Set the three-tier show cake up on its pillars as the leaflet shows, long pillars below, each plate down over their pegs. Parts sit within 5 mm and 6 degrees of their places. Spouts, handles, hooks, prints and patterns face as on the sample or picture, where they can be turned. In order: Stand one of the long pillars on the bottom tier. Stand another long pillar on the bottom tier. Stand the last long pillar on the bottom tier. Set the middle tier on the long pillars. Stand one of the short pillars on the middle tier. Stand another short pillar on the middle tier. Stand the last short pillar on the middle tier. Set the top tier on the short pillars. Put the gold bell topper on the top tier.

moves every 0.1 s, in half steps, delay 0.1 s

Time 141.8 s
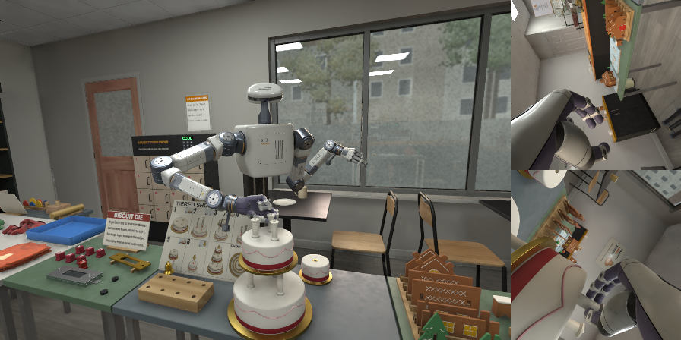C509 R514576454546509412589502546011t514532624i524558625m506558625r490543556l478542551e406544528 L659561627586547481516510598029t515475624i524431625m507431625r490460566l479461560e566593671

hold
R500502500t504514496
R500496500
R500496500
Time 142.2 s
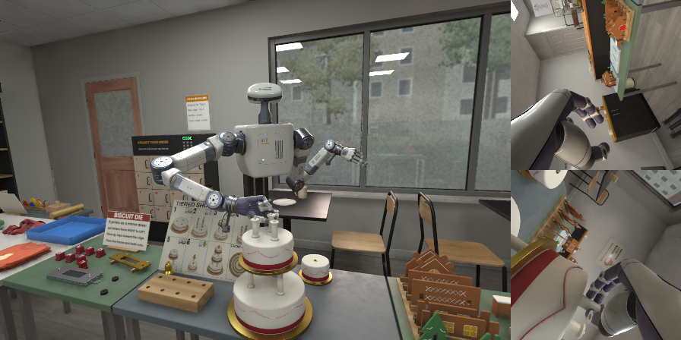C509 R514576454546509412589502546011t513532624i524558625m507558625r490543556l478542551e405543528 L658561627586547481516510598029t515475624i524431625m507431625r490460566l479461560e566593671

hold
R500498500
hold
Rt502511497i499496499m499494497
R500498500t501504499i500499499m500498499
Rt500499500i500501500m500501500
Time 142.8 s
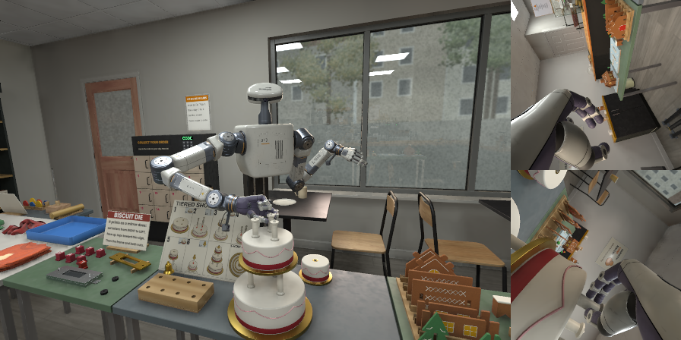C509 R514576454546509412589502546012t514531624i524559625m507558625r490543556l478542551e405543528 L658561627586547481516510598029t515475624i524431625m507431625r490460566l479461560e566593671

Rt500497500i500503500m500503500
Rt500495500i500505500m500505500
Rt500492500i500508500m500510500r500499502l500499504
Rt501496500i500507500m500508500r500498506l500499503
Rr500499504l501498506
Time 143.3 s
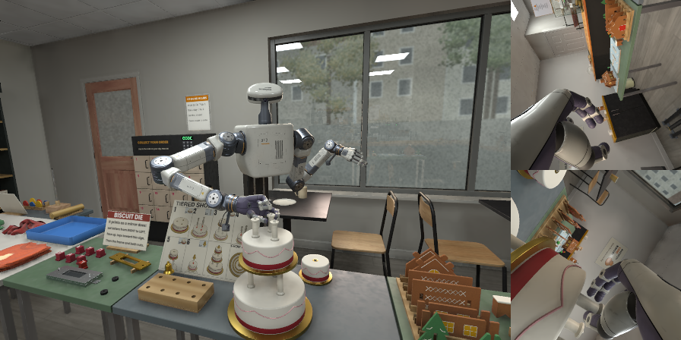C509 R514576454546509412589502546026t514525624i524566625m507566625r490542558l478541553e405543528 L658561627586547481516510598029t515475624i524431625m507431625r490460566l479461560e566593671

Rl501500503
Rr500500502l500500503
Rl500500502
Rr500500502
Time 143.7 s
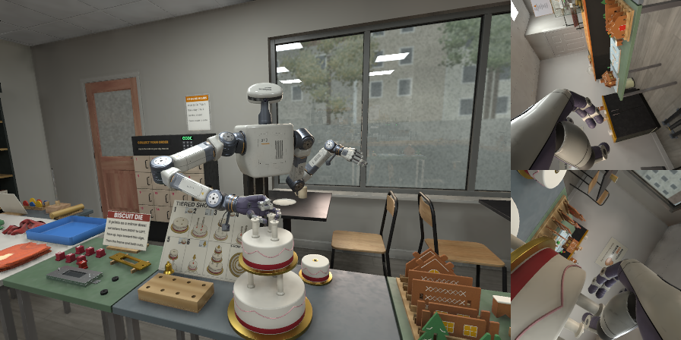C509 R514576454546509412589502546029t515525624i524568625m507569625r490541562l478540557e405543528 L658561627586547481516510598029t515475624i524431625m507431625r490460566l479461560e566593671

Rr500500502
R500500502r500500502l501500501
R491498517r500500502
R481494534
R467484544r500499501l500499501
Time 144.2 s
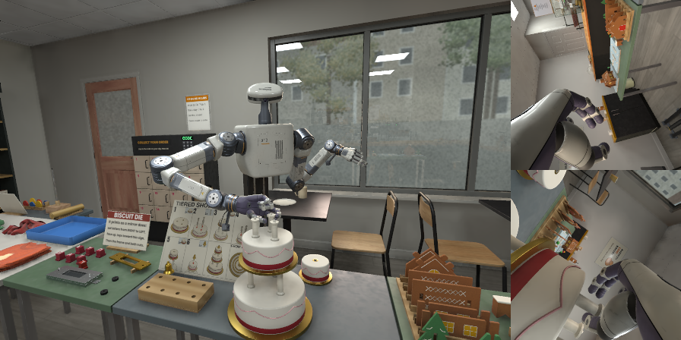C509 R513575456546509412589502546029t515525624i524568625m507569625r490541565l479540559e403542530 L659561627586547482516509598029t515475624i524431625m507431625r490460566l479461560e566593671

R459472542r500499501
R456454512
R459438480
R468444469
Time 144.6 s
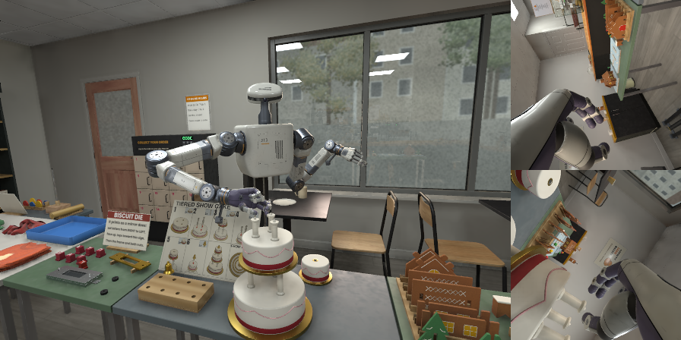C509 R504568461546509412589502546029t515525624i524568625m507569625r490540566l478539560e397533536 L658560627586547481516510598029t515475624i524431625m507431625r490460566l479461560e566593671

R479462477
R490482488
hold
hold
